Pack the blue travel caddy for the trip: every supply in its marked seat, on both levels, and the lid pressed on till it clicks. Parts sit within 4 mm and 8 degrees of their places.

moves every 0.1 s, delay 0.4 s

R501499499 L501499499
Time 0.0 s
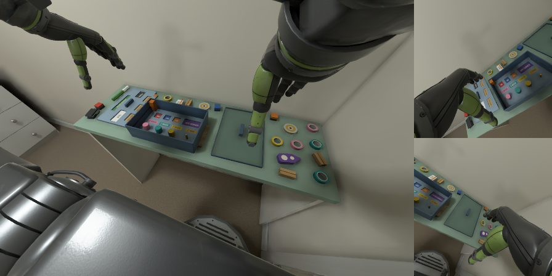C552 R523541297499600499536501593096t515488623i521606624m504606625r487607622l472604602e590502268 L428550346500600500464500407096t515512623i521394624m504394625r487393622l472396602e378552287 E521552

hold
Li501500500r500511501l500502501
Li502500500m501500500r500542494l502524507
Lm502500500r502564467l506554496
Li502500500r503551448l507561468
Lr502524456l505539455
Lr501504479l501511465
Ll500499483
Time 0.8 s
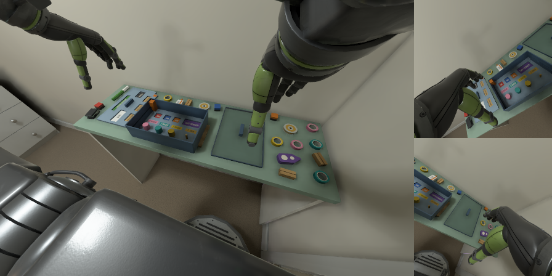C552 R523541297499600499536501593096t515488623i521606624m504606625r487607622l472604602e590502267 L428550346500600499464500407096t515512623i522395624m504394625r487422620l473410608e378552287 E521552

Lr500500498
Lr500499496l501500497
Ri501500500r500489501l500498501 Lr500499496
Ri502500500m501500500r500458494l502476507 Lr500500498
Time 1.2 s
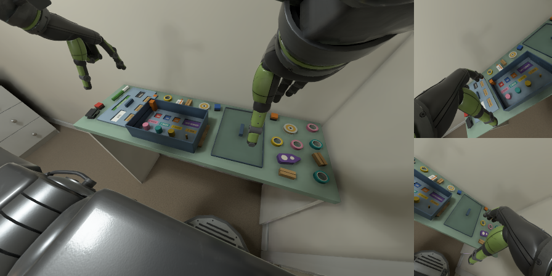C552 R523541297500600499536501593096t515488623i521606624m504606625r487607622l472604602e590502267 L428550346500600499464500407096t515512623i524395624m506394625r490461571l478461564e378552287 E521552

Rm502500500r502437467l506446496 Lr500500499
Rm502500500r503449447l507439468
Ri501500500r502476456l505461455
Rr501496479l501489465
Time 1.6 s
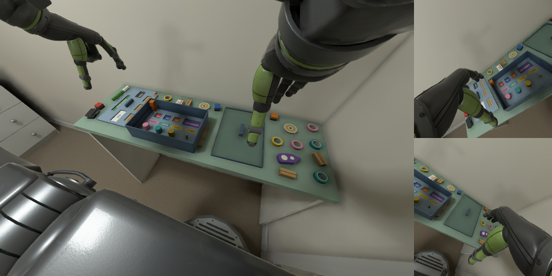C552 R523541297500600499536501593096t515488623i522605624m504606625r487600622l472602603e590502267 L428550346500600499464500407096t515512623i524395624m506394625r490460567l479461560e378552287 E521552

Rl500501483
Rr500500498
Rr500501496l501500497 B500502500
B501509501
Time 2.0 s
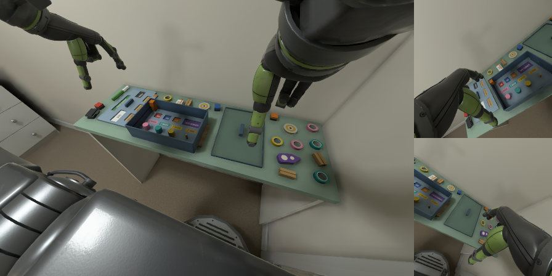C552 R523541297500600499536501593096t515488623i523605624m506606625r490540572l479538570e590502267 L428550346500600499464500407096t515512623i524395624m506394625r490460566l479461560e378552287 E521552

Rr500500498 B501518502
Rr500500499 B501527503
B502535503
B503542504
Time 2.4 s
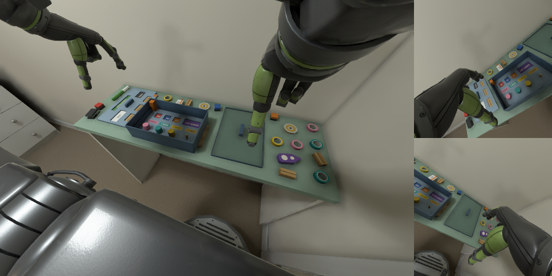C552 R523541297499600499536501593096t515488623i524605624m506606625r490540568l479539560e590502268 L428550346500600500464500407096t515512623i524395624m506394625r490460566l479461560e378552287 E521552

R499500501 L499500501 B503548505
B503553505
B503556505
B503559506
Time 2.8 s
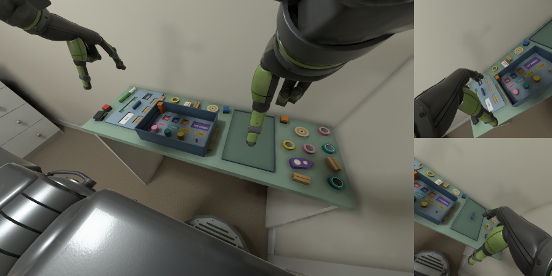C552 R522541297499600500536501593096t515488623i524605624m506606625r490540566l479539560e591502267 L427550346500600500464500407096t515512623i524395624m506394625r490460566l479461560e380552287 E521552

B503560506
B503559506
B503557506
B503554506
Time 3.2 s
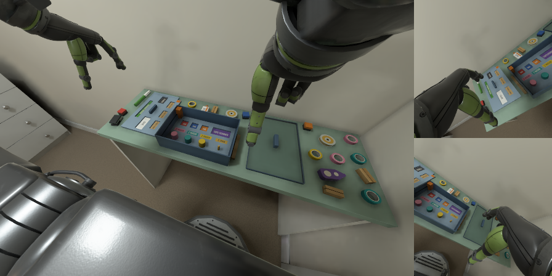C552 R522541297499600499536501593096t515488623i524605624m506606625r490540566l479539560e592502266 L427550346500600499464500407096t515512623i524395624m506394625r490460566l479461560e381552286 E521552

B503549505
B503543504
B502536503
B502529503
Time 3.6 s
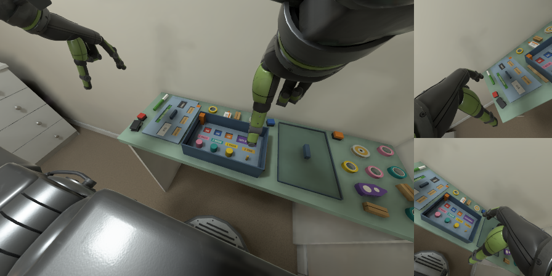C552 R523541297500600499536501593096t515488623i524605624m506606625r490540566l479539560e591502267 L428550346500600499464500407096t515512623i524395624m506394625r490460566l479461560e379552287 E521552

B501520502
B501511501
hold
hold
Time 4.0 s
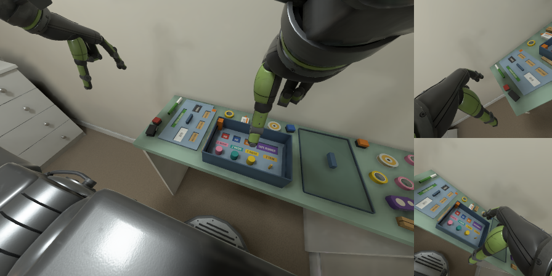C552 R523541297500600499536501593096t515488623i524605624m506606625r490540566l479539560e593502266 L428550346500600499464500407096t515512623i524395624m506394625r490460566l479461560e380551286 E521552

hold
hold
hold
hold
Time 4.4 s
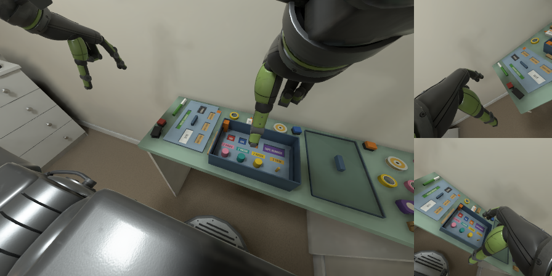C552 R523541297500600499536501593096t515488623i524605624m506606625r490540566l479539560e591502267 L428550346500600499464500407096t515512623i524395624m506394625r490460566l479461560e379551287 E521552

hold
hold
E499500
E484500
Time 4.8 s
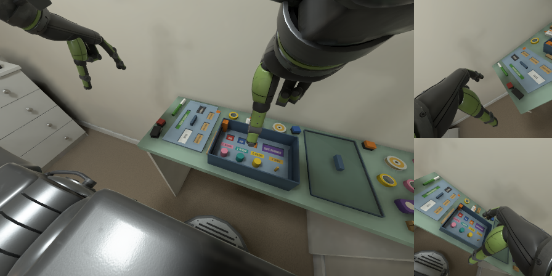C552 R523541297500600499536501593096t515488623i524605624m506606625r490540566l479539560e590502268 L427550346500600499464500407096t515512623i524395624m506394625r490460566l479461560e378552287 E521552

E455500
E421500
E395500
E387499
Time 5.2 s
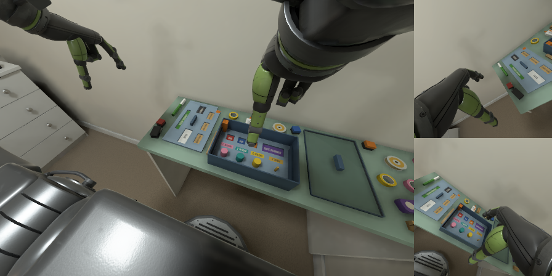C552 R523541297499600499535501594096t515488623i524605624m506606625r490540566l479539560e590502268 L427550346500600500465500406096t515512623i524395624m506394625r490460566l479461560e378552287 E521552

E400499
E431500
hold
hold
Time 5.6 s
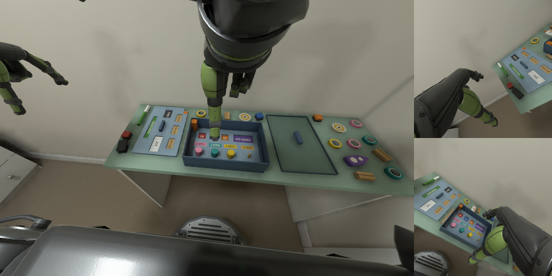C552 R500541301500600499503501600096t515488623i524605624m506606625r490540566l479539560e574502295 L394550316500600500497500400096t515512623i524395624m506394625r490460566l479461560e367552244 E502552

hold
hold
L501499500
hold
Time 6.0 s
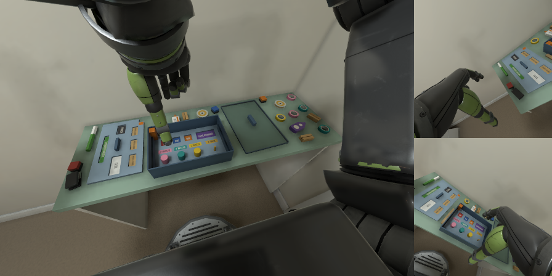C552 R481542298500600499474501597096t515488623i524605624m506606625r490540566l479539560e552502314 L375550282500600500526500403096t515512623i524395624m506394625r490460566l479461560e369552205 E485552

hold
L501500500
L502503501499503500500
L503509503499506500500
L505516505499510499500
L508521508498514499500e500516504
L511524511498518500500e499520510
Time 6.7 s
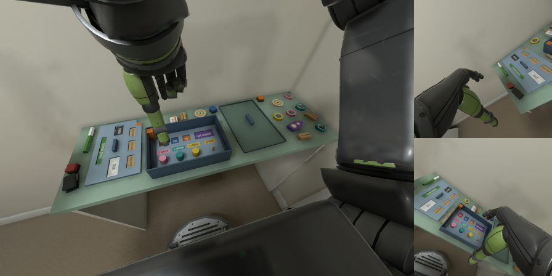C552 R480542298500600499473501596096t515488623i524605624m506606625r490540566l479539560e552502314 L374550281500600500527500404096t515512623i524395624m506394625r490460566l479461560e369552204 E485552

L515525513499520500500e500520511
L519526515500522499500e500521512
L522524516501523499500e501520516
R501500500 L524523517502523499500e501520517
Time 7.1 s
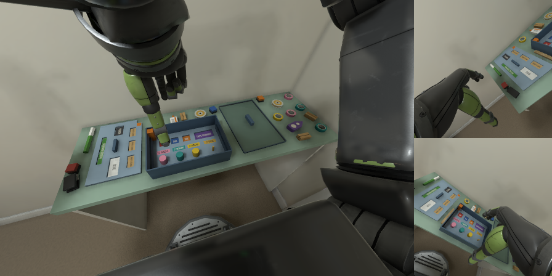C552 R480542298500600499473501596096t515488623i524605624m506606625r490540566l479539560e551502314 L376557283501600497513497401096t515512623i524395624m506394625r490460566l479461560e369557205 E485552

L523518516502521500500e501516517
L522515514502518500500e501513516
L519510511502514500500
L513506507502509500500
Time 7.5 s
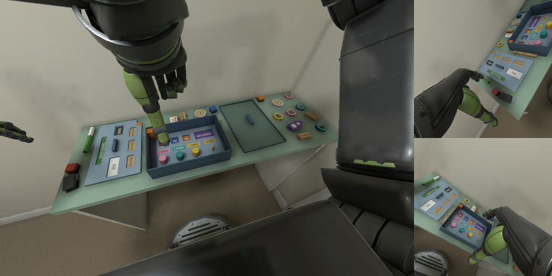C552 R480542298500600499473501596096t515488623i524605624m506606625r490540566l479539560e552502314 L385569290501600497476497403096t515512623i524395624m506394625r490460566l479461560e369565210 E485552

L507502503501504500500
hold
hold
hold
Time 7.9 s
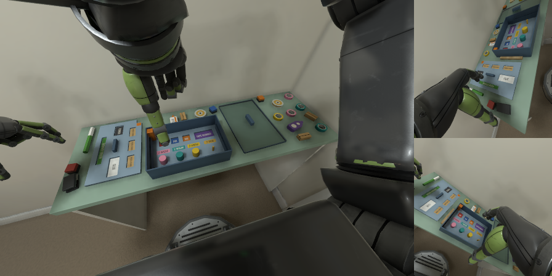C552 R480542298500600499473501596096t515488623i524605624m506606625r490540566l479539560e551502314 L392575295500600499455499411096t515512623i524395624m506394625r490460566l479461560e370570216 E485552

hold
hold
L502498500
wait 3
R512504507t500511501i500485501m500488500e516497497
